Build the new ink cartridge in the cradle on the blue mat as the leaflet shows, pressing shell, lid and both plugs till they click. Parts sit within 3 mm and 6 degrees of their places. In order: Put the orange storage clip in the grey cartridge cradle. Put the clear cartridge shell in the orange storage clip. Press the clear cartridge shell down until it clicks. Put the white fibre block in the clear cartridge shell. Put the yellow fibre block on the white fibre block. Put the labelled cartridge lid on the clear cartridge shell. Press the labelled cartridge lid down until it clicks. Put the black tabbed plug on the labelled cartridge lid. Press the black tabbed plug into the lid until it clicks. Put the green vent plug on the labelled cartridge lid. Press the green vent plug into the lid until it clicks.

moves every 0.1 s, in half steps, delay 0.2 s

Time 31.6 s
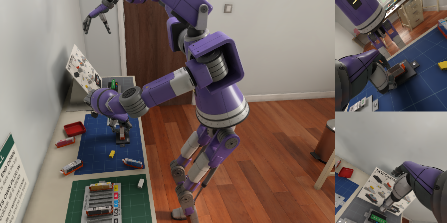C532 R411584587500600500401500483096t515488623i521606624m504606625r487607622e500543627 L449685505503600501401503484006t518469606i518438608m506456566r490459559e472615458

hold
Li500503499
Lt500499500i500501500r500501501
Lt500501500i500499500
Lt500502500i500498500
Lt500503500i500498500
Li500498500
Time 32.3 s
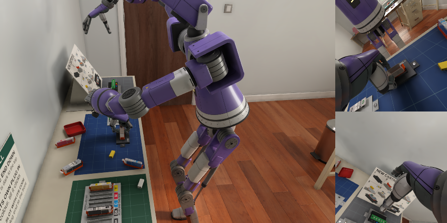C532 R411583587500600500401500483096t515488623i521606624m504606625r487607622e500543627 L449685505503600501401503484008t518469607i518437608m506456566r490459559e472615458

L500498500
L500486500t500499500i500499500m500500504r500500503
L500476498t500499500m500500505r500501504
L500478498500500498500m500500506r500501505
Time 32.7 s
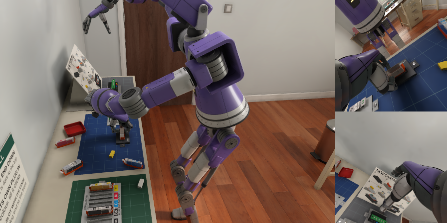C532 R411584587500600500401500483096t515488623i521606624m504606625r487607622e500543627 L449685505503600501401504484011t518472607i518435608m506456566r490459560e472614457

L502488500501498496500m500500504
L504494501501498492500m500500503r500500502
L504498499501498492500r500500501
Li500500499
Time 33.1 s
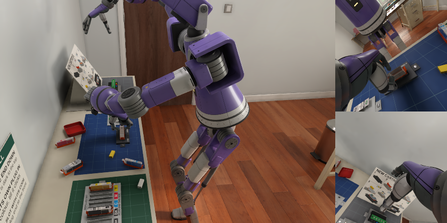C532 R411583587500600500401500483096t515488623i521606624m504606625r487607622e500543627 L450681505506600501402506483010t518471607i518435608m506457573r490460565e471614456

L500500500500500498500r500500501
hold
hold
Lt500496500i500504500
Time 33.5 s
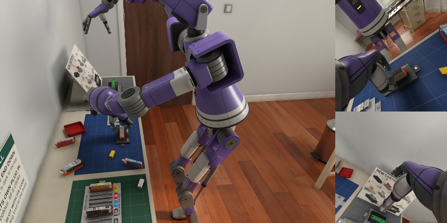C532 R411583587500600500401500483096t515488623i521606624m504606625r487607622e500543627 L450681505508600502402509483010t518471607i518435608m506457574r490460566e471614457

Lt499495500i500505500
hold
Lt500497500i501505500
Li500505500
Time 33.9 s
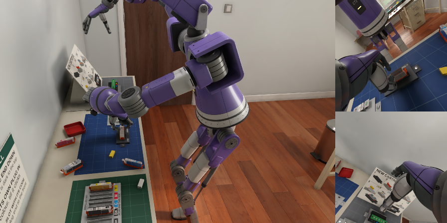C532 R411583587500600500401500483096t515488623i521606624m504606625r487607622e500543627 L450681505509600502402509483004t517467607i518439608m506457574r490460566e471614457

hold
Lt500498500i500505500
Lt500497500i501505500
Li501505500
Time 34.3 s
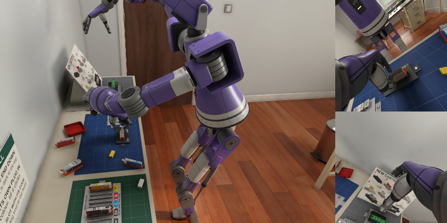C532 R411583587500600500401500483096t515488623i521606624m504606625r487607622e500543627 L450681505509600502402509483000t518465607i518443608m506457574r490460566e471614457

Lt500497500
L500502500t500497500
L500508500t500496500
L500514502498500500500t500495500
